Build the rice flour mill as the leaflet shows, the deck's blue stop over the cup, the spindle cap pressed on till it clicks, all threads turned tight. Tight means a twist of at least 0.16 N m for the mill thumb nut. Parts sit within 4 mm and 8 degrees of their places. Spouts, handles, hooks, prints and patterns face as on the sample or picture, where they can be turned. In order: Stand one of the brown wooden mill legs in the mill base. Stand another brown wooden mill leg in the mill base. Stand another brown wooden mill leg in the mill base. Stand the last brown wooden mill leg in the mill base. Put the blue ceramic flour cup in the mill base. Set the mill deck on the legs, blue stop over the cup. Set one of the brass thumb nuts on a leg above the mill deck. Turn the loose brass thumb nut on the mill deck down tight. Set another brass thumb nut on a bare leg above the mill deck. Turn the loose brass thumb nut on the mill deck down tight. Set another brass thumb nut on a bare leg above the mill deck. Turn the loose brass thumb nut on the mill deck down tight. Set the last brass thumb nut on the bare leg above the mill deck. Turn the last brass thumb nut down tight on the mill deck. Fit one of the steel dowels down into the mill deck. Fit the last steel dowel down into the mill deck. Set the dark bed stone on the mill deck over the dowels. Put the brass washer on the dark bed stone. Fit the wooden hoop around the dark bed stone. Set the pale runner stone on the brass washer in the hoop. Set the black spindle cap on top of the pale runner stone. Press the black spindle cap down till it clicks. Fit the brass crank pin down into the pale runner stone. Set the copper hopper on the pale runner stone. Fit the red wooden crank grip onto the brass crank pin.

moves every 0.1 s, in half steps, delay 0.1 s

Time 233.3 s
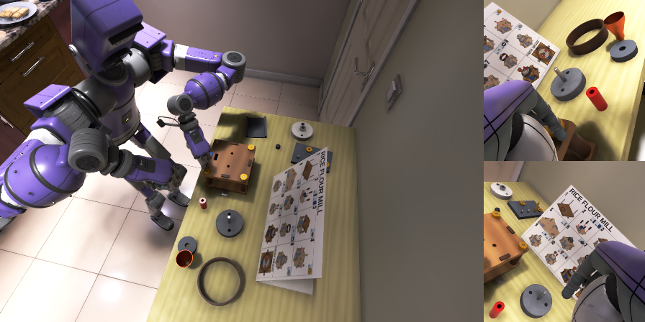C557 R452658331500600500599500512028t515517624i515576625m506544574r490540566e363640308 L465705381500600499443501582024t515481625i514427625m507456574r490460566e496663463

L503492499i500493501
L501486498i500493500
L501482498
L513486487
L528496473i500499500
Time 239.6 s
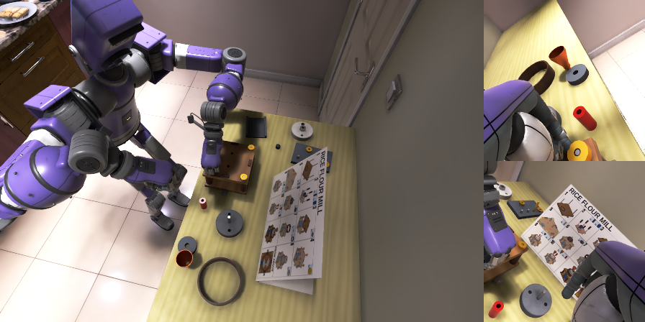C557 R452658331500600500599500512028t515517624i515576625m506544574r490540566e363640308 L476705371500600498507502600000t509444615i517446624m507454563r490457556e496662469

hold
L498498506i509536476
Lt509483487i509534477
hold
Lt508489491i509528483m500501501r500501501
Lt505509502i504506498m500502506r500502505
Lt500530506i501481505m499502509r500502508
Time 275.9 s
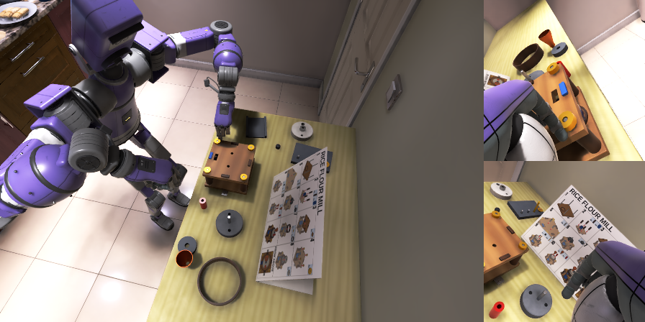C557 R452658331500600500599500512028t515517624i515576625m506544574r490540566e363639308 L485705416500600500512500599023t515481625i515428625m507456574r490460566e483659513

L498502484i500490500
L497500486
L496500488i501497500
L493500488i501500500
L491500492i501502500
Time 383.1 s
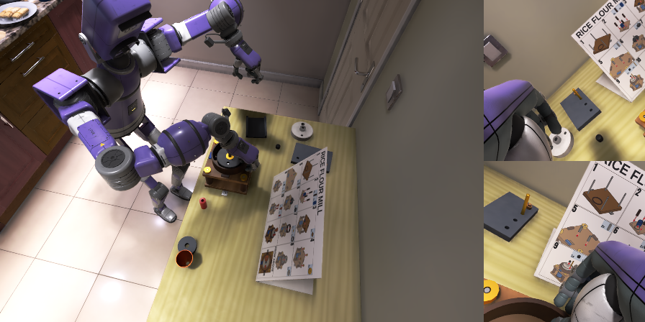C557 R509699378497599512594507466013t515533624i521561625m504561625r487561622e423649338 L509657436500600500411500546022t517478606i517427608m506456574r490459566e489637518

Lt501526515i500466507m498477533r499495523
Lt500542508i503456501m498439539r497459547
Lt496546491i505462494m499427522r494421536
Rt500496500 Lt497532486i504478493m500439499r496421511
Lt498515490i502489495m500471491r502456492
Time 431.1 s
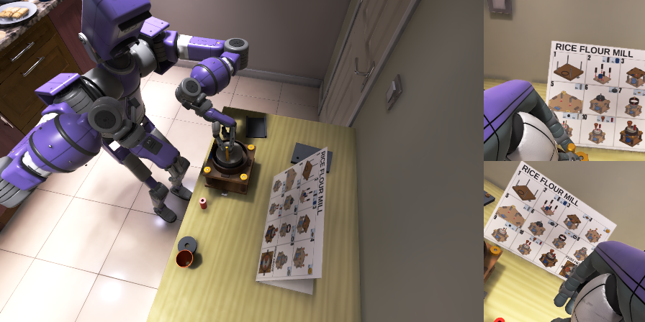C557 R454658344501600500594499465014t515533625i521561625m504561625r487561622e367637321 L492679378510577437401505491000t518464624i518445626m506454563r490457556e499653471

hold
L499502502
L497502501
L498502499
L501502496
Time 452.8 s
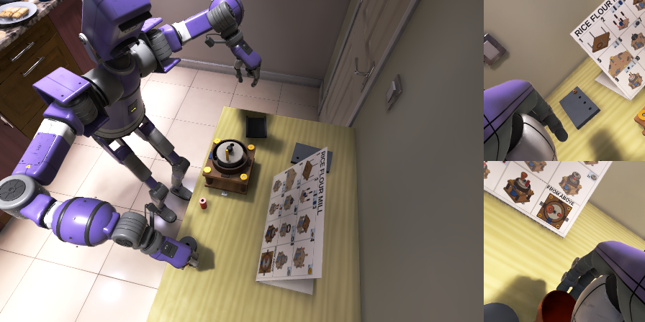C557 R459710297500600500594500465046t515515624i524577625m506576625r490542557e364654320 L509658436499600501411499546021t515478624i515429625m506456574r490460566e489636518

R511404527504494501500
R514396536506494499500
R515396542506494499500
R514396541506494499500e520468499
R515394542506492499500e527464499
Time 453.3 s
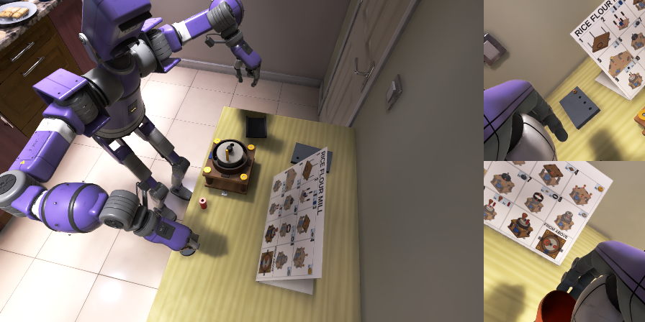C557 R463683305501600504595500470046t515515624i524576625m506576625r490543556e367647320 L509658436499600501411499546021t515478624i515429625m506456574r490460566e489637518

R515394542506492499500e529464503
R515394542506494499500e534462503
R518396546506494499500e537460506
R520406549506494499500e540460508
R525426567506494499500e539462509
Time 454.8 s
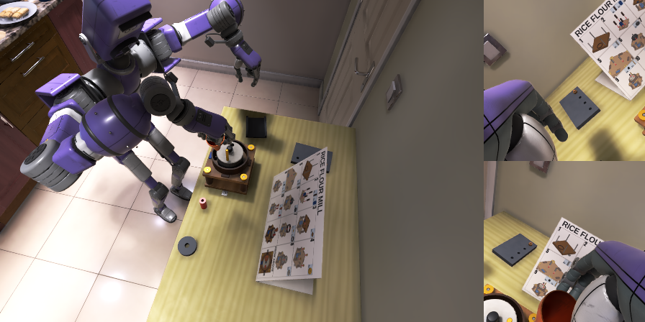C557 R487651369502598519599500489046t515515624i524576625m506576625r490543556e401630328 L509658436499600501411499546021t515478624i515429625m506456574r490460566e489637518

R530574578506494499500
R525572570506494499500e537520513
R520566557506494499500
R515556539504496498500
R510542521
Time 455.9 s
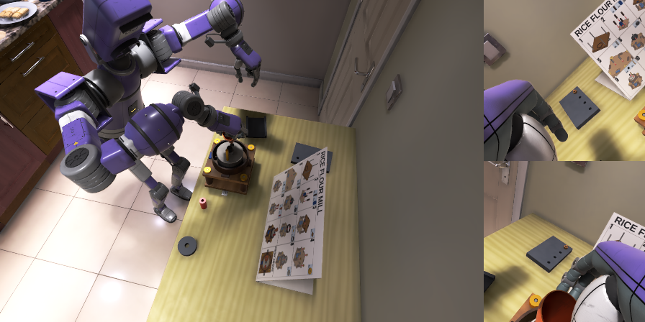C557 R495674390502597524600499494046t515515624i524576625m506576625r490543556e411638331 L509658436499600501411499546021t515478624i515429625m506456574r490460566e489637518

R503510499
R503512499
R503512499
R503510499
R500508500
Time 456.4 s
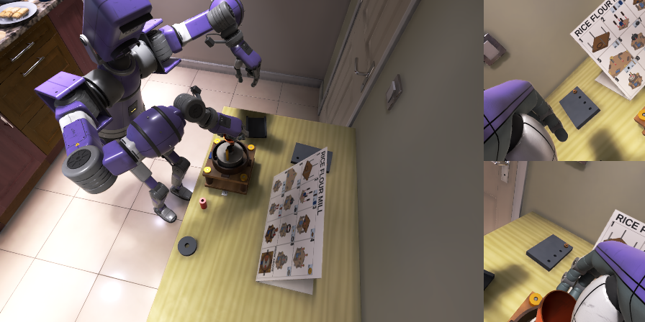C557 R496676389502597524600499494046t515515624i524576625m506576625r490543556e412639331 L509658436499600501411499546021t515478624i515429625m506456574r490460566e489637518

R500508500
R499506497
R500504500497498501500
R501502506490498501500
R501500513486500500500
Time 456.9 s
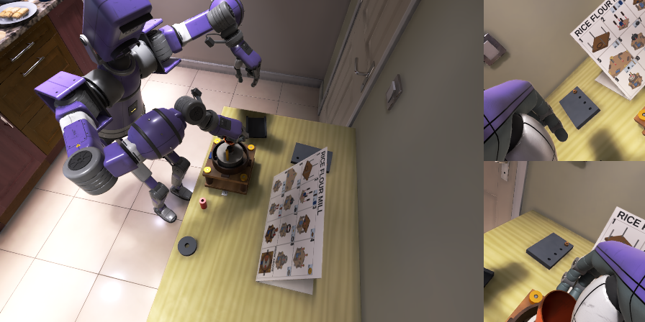C557 R495678389501597523600500495046t515515624i524576625m506576625r490543556e413640332 L509658436499600501411499546021t515478624i515429625m506456574r490460566e489637518

R500498514483500501500
R500498514482500502500
R500500514480500501500
R500500514481500499500
R500500514483500501500
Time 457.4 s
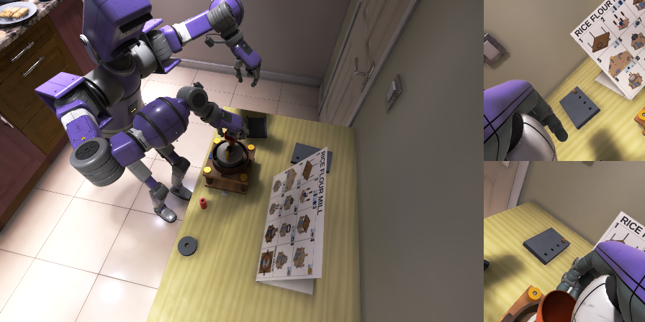C557 R496678392501600507600499495046t515515624i524576625m506576625r490543556e418635337 L509658436499600501411499546021t515478624i515429625m506456574r490460566e489637518

R501504510487500501500
R501508503
R500510500
R498512499e500500500
R500510500
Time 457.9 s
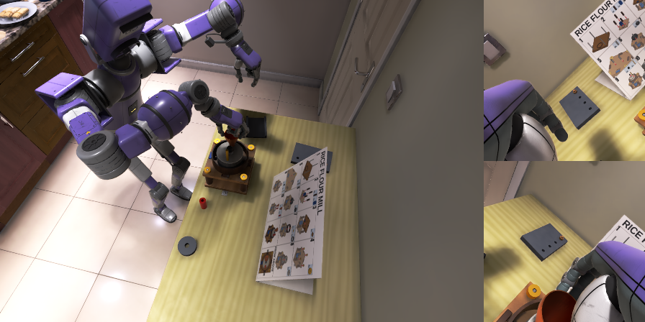C557 R496680394500600499600500495046t515515624i524576625m506576625r490543556e420634338 L509658436499600501411499546021t515478624i515429625m506456574r490460566e489637518

hold
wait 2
Rt501511499i499494500m500494499
Rt500504500i500498500m500498500
Rt500499500i500501500m500501500
R498504499t500499500m500501500
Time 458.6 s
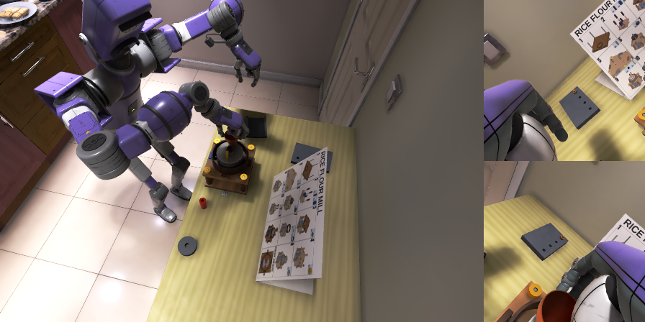C557 R496681394501600500600499495047t515515624i524577625m506577625r490543556e420634338 L509658436499600501411499546021t515478624i515429625m506456574r490460566e489637518

Rt500499500i500502500m500502500
Rt500498500i500502500m500502500
Rt500495500i500505500m500506500r500500501
Rt500496500r500499505
Rt500498500r500499505
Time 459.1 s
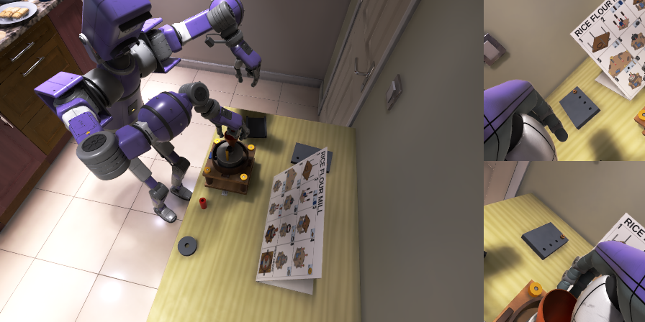C557 R496681394500600499600499495058t515510624i524582625m506583625r490542558e420634338 L509658436499600501411499546021t515478624i515429625m506456574r490460566e489637518

Rr500499506
Ri500501500r500499505
Rr500499504
hold
hold
R500488500
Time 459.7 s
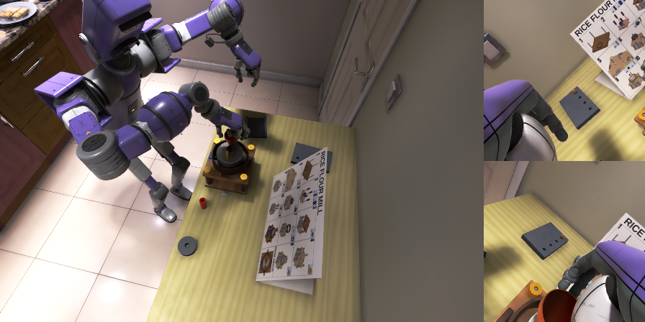C557 R496681394500600499600499495060t515509624i524584625m506584625r490540566e420634338 L509658436499600501411499546021t515478624i515429625m506456574r490460566e489637518

R500476500
R502460501
R502446501
R500440500
R500442500e496470509
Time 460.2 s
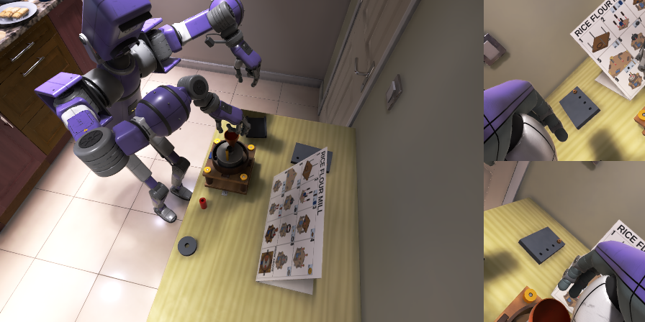C557 R496672394500600499600500495060t515509624i524584625m506584625r490540566e419629339 L509658436499600501411499546021t515478624i515429625m506456574r490460566e489637518

R500456500e496472509
R500470500
R500484500
hold
hold
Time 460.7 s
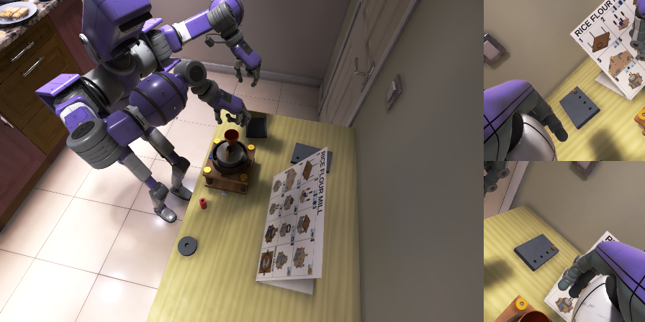C557 R496663394500600499600499495060t515509624i524584625m506584625r490540566e419625341 L509658436499600501411499546021t515478624i515429625m506456574r490460566e489637518

R500500500
hold
Rt500498501i499503501m500495498
Rt500491501i497511501m499481489
Rt500484500i494517500m499463469
Rt500483498i494516497m500468461
Rt500488498i495510498m501483465
Rm501496481
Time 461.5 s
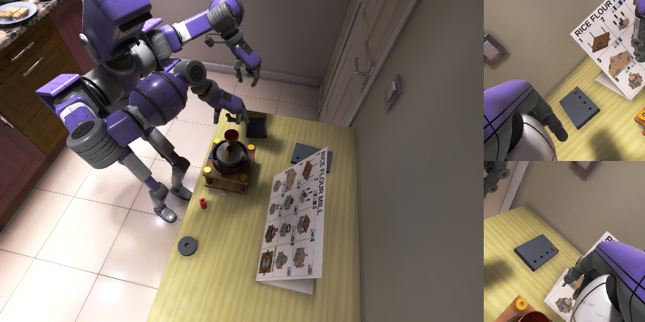C557 R496663394500600499600499495066t515494625i518601625m505547595r490540566e419625341 L509658436499600501411499546021t515478624i515429625m506456574r490460566e489637518

Rm501499492
Rm500500497
hold
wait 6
R496508492t500507501i499491502
R489520481t500513501i499485502
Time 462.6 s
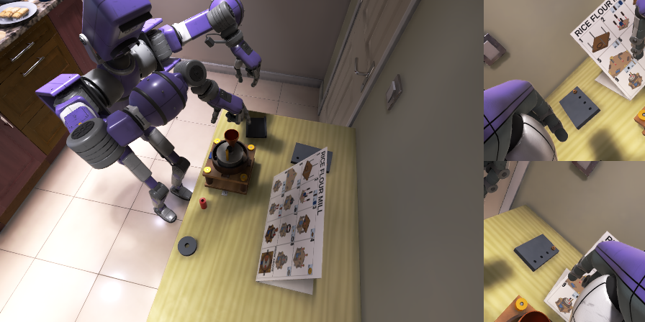C557 R496663394501600499600499495071t515488623i516605624m506543574r490540566e418625340 L509658436499600501411499546021t515478624i515429625m506456574r490460566e489637518

R480534462t500515501i500484501
R473544451t500513500i500488500
R465558438t500513500i500489500
R459568429t500513500i500488500
R456570425t500502500i500499500e427540454
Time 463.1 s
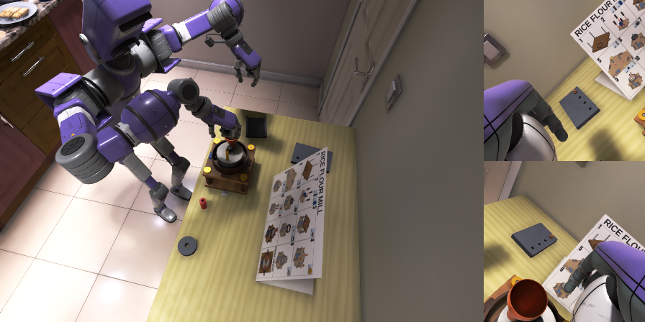C557 R489675382501600500600499495038t515510624i515582625m506543574r490540566e407635330 L509658436499600501411499546021t515478624i515429625m506456574r490460566e489637518

R456574422t500505500i500495500m500500499r500500499
R457574423t500508499i500492499m500500497r500500497
R456572425t501510499i501490499m500500497
R456572422t500499500i500499500m500500501r500500502
R458570426502502501500t500498501i500501501r500500503
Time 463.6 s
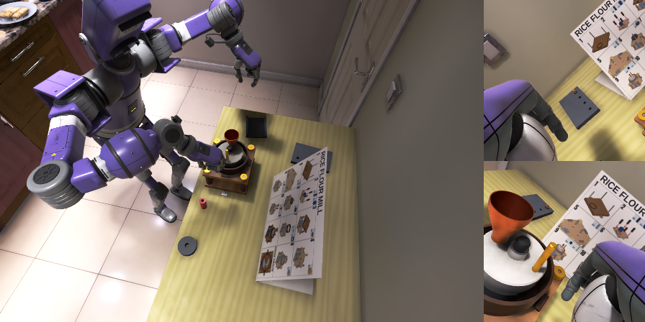C557 R478692363501600499600499495022t515521624i515572625m506543572r490540563e391644322 L509658436499600501411499546021t515478624i515429625m506456574r490460566e489637518

R462564434t499499501i499502501
R469552446t500501500e448516494
R477538458
R486524471
R492514487
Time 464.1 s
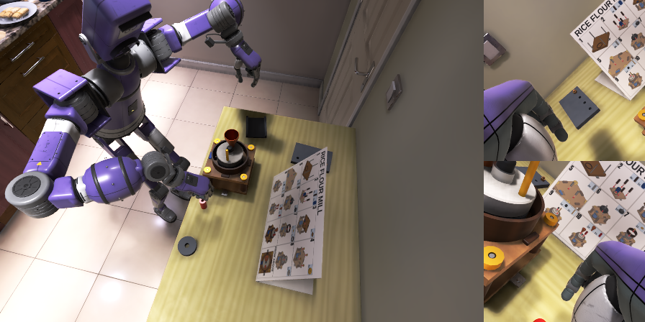C557 R469707347500600500600500494024t515519624i515574626m506543574r490540566e375651320 L509658436499600501411499546021t515478624i515429625m506456574r490460566e489637518

R498504496
hold
hold
hold
R501508506
R503520509
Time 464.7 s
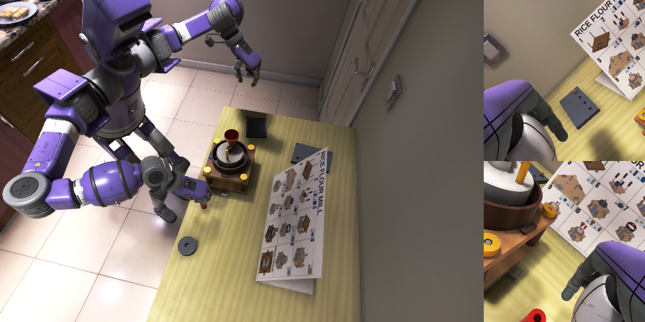C557 R468709346500600500600500494024t515519624i515574626m506543574r490540566e374652320 L509658436499600501411499546021t515478624i515429625m506456574r490460566e489637518

R504534512
R504544512499498502500
R503544509
R501540506
R500530500
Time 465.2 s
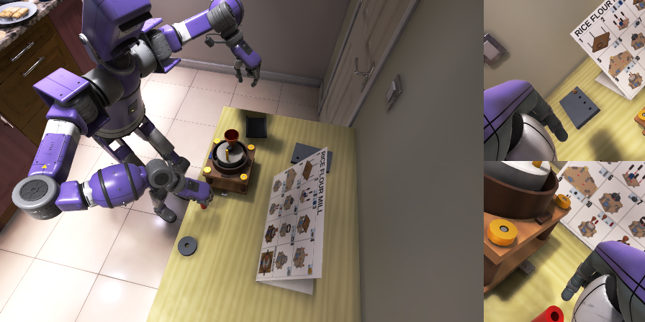C557 R469717348499600500600501495024t515519624i515574626m506543574r490540566e377655320 L509658436499600501411499546021t515478624i515429625m506456574r490460566e489637518

R500518500
hold
R500502500
hold
hold
Rt500503500i500495499
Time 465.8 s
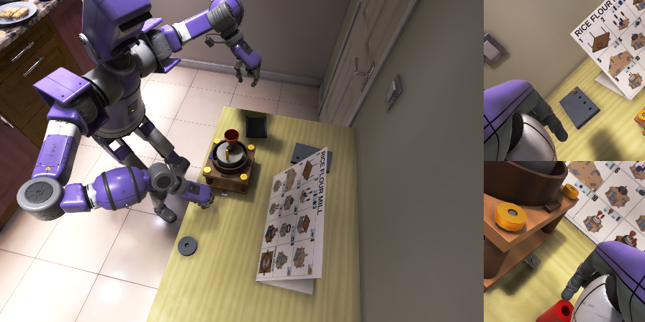C557 R469722349499600500600501495024t515519624i515574626m506543574r490540566e377657320 L509658436499600501411499546021t515478624i515429625m506456574r490460566e489637518

Rt500505500i500493499
Ri500494500
Rt500504500i500496500
Rt500504500i500496500
Rt500504500i500495500
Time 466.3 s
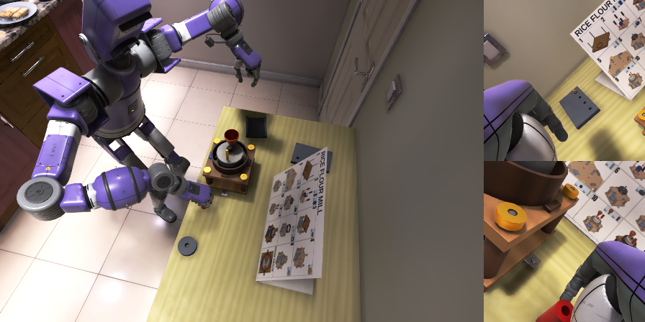C557 R469722349499600500600501495015t515526624i515567625m506543574r490540566e377657320 L509658436499600501411499546021t515478624i515429625m506456574r490460566e489637518

Rt500504500i500495500
Rt500504500i501495500
Rt500502499i500497499
Rt501507498i501493498m500500499r500500498
Rt501512497i501489496m500500497r500500497
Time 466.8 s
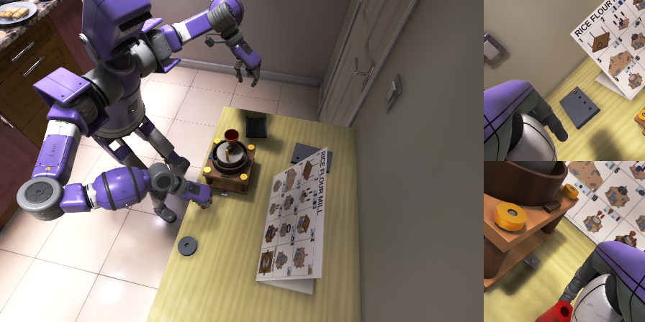C557 R469722349499600500600501495011t515528624i515563625m506543574r490540566e377657320 L509658436499600501411499546021t515478624i515429625m506456574r490460566e489637518

Rt501513497i502488496r500500497
Rt501513497m500500497r500500497
Rm500500497r500500497
Rm500500497r500500497
Rm500500497r500501497
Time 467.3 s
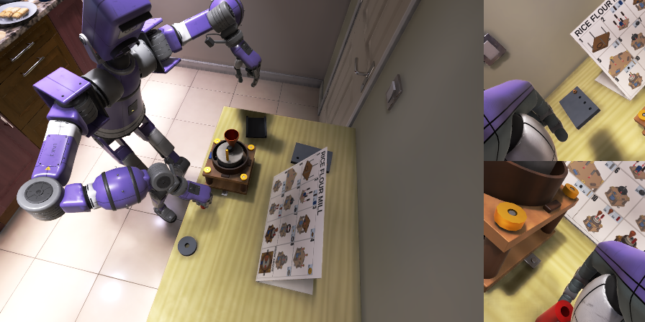C557 R469722349499600500600501495009t515529624i516562625m506544569r490540560e377657320 L509658436499600501411499546021t515478624i515429625m506456574r490460566e489637518

hold
R500498500m500500497r500501497
R500486500
R502470501t502513497m500500497r500501498
R509452508e506476499
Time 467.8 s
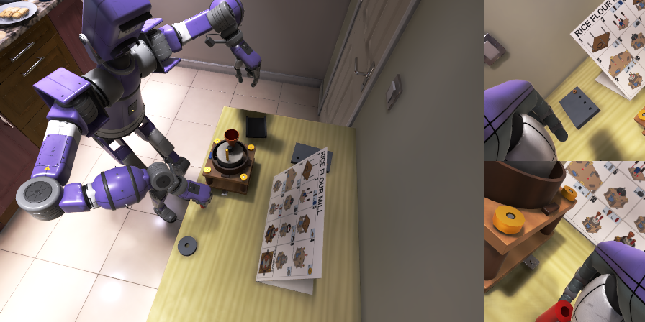C557 R469719349499600500600501495009t515529624i516562625m506544565r490542556e377656320 L509658436499600501411499546021t515478624i515429625m506456574r490460566e489637518

R517436518e519470501
R526422529m500501499r500501499e534466503
R535410538e546464507
R539406543e549458509
R540404544e552452513
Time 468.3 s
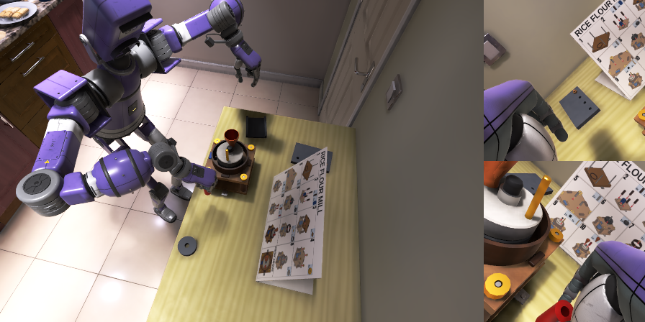C557 R476698356500600500600500495010t515529624i516562625m506545563r490543555e386647321 L509657436499600501411499546021t515478624i515429625m506456574r490460566e489637518

R540408544
R540406544
R539408543500502500500
R539408543
R535420538e547452531
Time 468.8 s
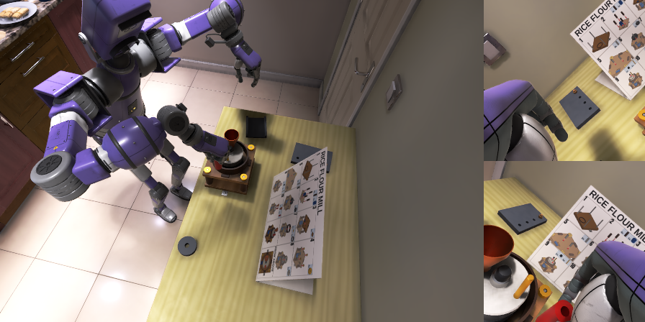C557 R487673368499600500600501494010t515529624i516562625m506545563r490543555e400635327 L509658436499600501411499546021t515478624i515429625m506456574r490460566e489636518

R529434532t503512497
R519468522
R513496513
R507510504
hold
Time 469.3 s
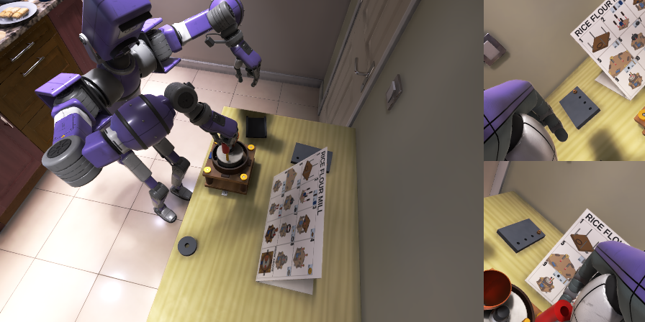C557 R491666373499600500600501494010t516529624i516562625m506545563r490543555e406629331 L509658436499600501411499546021t515478624i515429625m506456574r490460566e489637518

hold
hold
R501502503
R501506506
R501508510
R501508510
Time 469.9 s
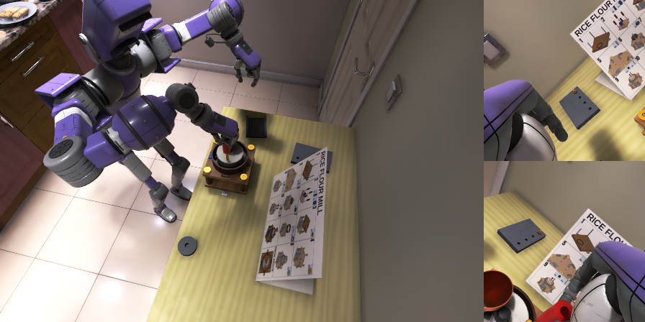C557 R492667374500600500600500494010t516529624i516562625m506545563r490543555e407630331 L509658436499600501411499546021t515478624i515429625m506456574r490460566e489637518

R501506510499500502500
R501506510
R501506510
R500508507
R500508507
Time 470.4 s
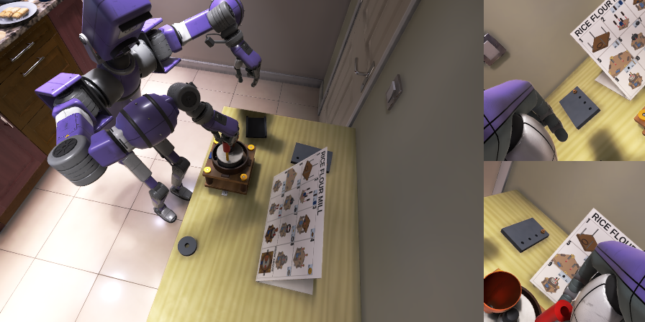C557 R492669377499600499600501494010t516529624i516562625m506545563r490543555e409630332 L509658436499600501411499546021t515478624i515429625m506456574r490460566e489637518

R501510506
R501510503
R500512500
R500512500t501513496i501489497
R500508500
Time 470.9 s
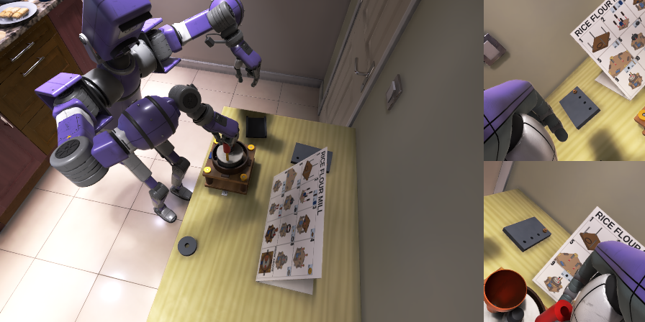C557 R492671377499600499600501494010t516529624i516562625m506545563r490543555e409631332 L509658436499600501411499546021t515478624i515429625m506456574r490460566e489637518

hold
hold
R500508500
R500518500
R498534499
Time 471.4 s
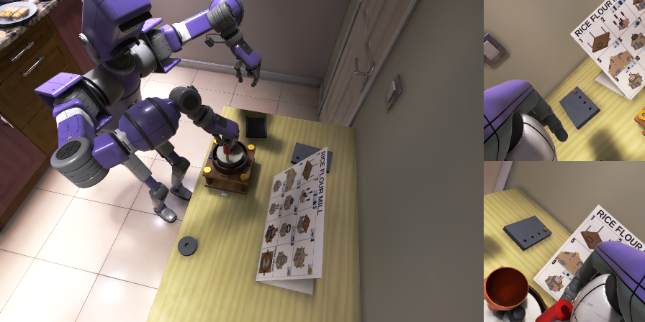C557 R492674377499600499600501494009t516530624i515563625m506545563r490543555e409633332 L509658436499600501411499546021t515478624i515429625m506456574r490460566e489637518

R498544499
R500544500e501516496
R500538500e503512499
R500526500t500511497i502487496e503510499
R498516499e501508498
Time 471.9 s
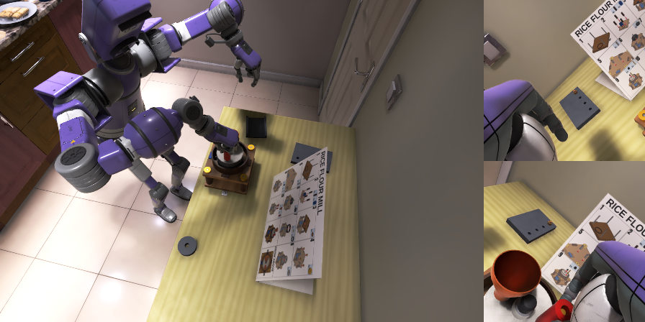C557 R492683377499600499600501494009t516530624i515563625m506545563r490543555e409636331 L509658436499600501411498546021t515478624i515429625m506456574r490460566e489636518

R500502500500500500500
R500502500
hold
hold
Rt501509498i502490498
Rt500503499i500497499
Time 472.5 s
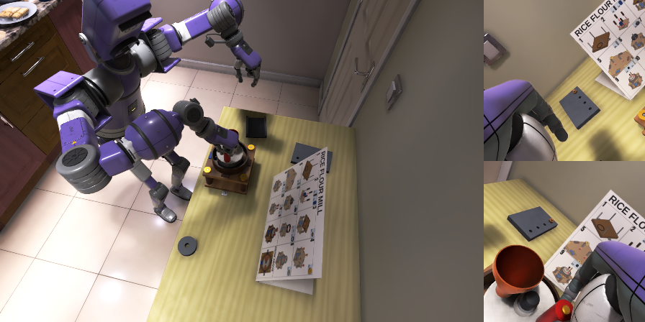C557 R492684377499600499600501494009t515530624i515563625m506545563r490543555e410637331 L509658436499600501411499546021t515478624i515429625m506456574r490460566e489636518

Rt500499500i500501500
Rt500499500i500501500
Rt500499500i500502500
Rt500498500i500502500
Rt500496500i500503500
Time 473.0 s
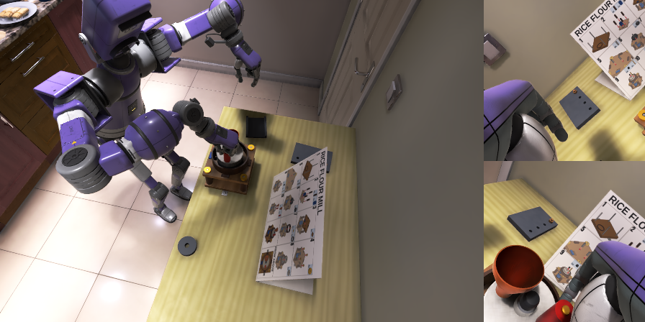C557 R492684377499600499600501494012t515528624i515565626m506545563r490543555e410637331 L509658436499600501411499546021t515478624i515429625m506456574r490460566e489636518

Rt500497500i500503500m500500502r500499503
Rm500500506r500499505
Rr500499505
Rm500499504r500499505
Rm500500502r500499505
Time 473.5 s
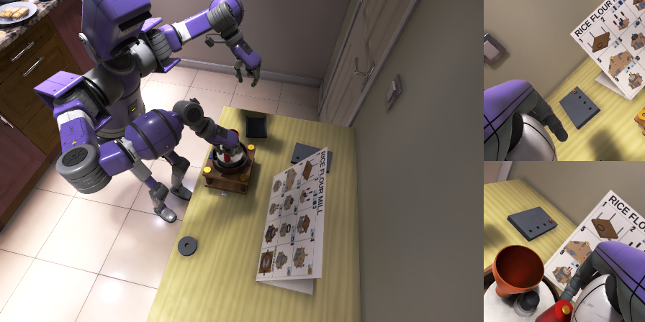C557 R492684377499600499600501494017t515525624i515569626m506544568r490542560e410637331 L509658436499600501411499546021t515478624i515429625m506456574r490460566e489636518

Rm500500502r500499504
Rm500500502r500499503
Rm500500502
R500498500m500500502
R498486499m500500502
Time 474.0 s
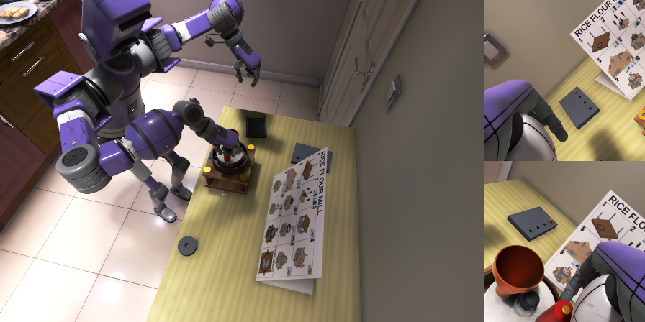C557 R492684377498600499600501494017t515525624i515569626m506544572r490540566e410637331 L509658436499600501411499546021t515478624i515429625m506456574r490460566e489636518

R495472497m500500502
R484458484m500500502
R470452470
R447454453
R430454436e413494468
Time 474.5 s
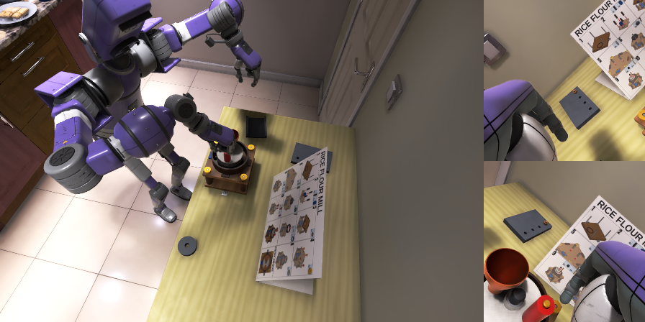C557 R485674371499600499600501494017t515525624i515569626m507544574r490540566e401634327 L509658437499600501411499546021t515478624i515429625m506456574r490460566e489636518

R422458429e402496470
R422458429502500501500e403504476
R421458428e401506482
R423460432500500500500
R432464440
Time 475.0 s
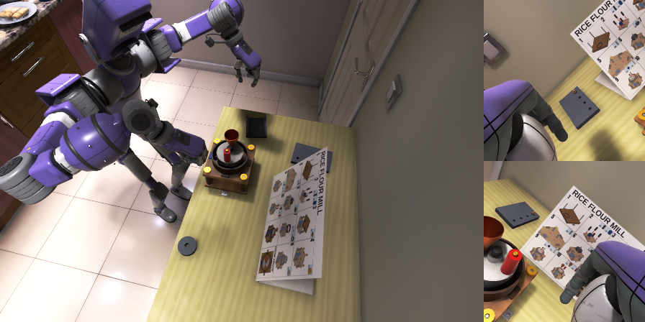C557 R464663353500600500600500494017t515525624i515569626m507544574r490540566e376635322 L509658436499600501411499546021t515478624i515429625m506456574r490460566e489637518

R445472449
R461478462502500501500
R473486475
R487492487
hold
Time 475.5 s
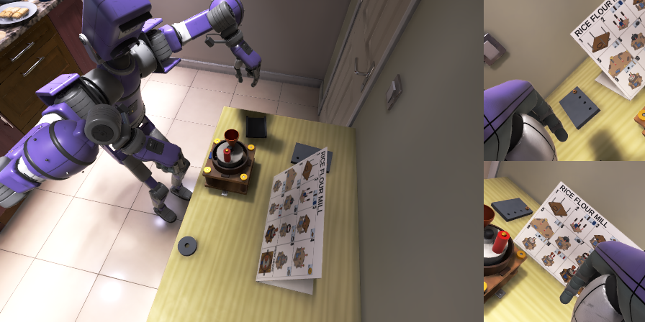C557 R455657344500600500600500494017t515525624i515569626m507544574r490540566e365637322 L509658436499600501411499546021t515478624i515429625m506456574r490460566e489637518

hold
hold
hold
hold
hold
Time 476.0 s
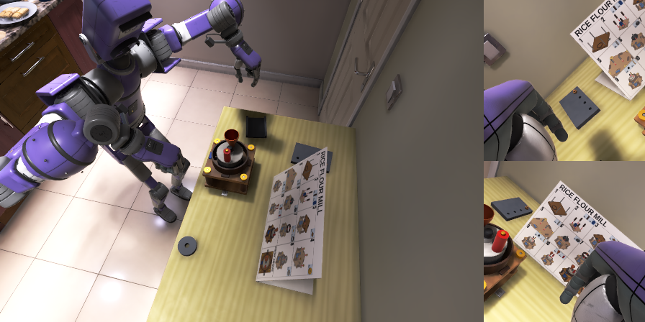C557 R455657344499600500600501494017t515525624i515569626m507544574r490540566e365637322 L509658436499600501411499546021t515478624i515429625m506456574r490460566e489637518

hold
hold
hold
hold
hold
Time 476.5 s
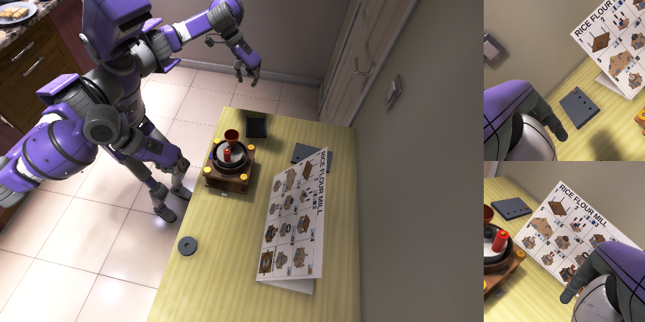C557 R455657344499600500600501494017t515525624i515569626m507544574r490540566e365637322 L509658436499600501411499546021t515478624i515429625m506456574r490460566e489637518

done
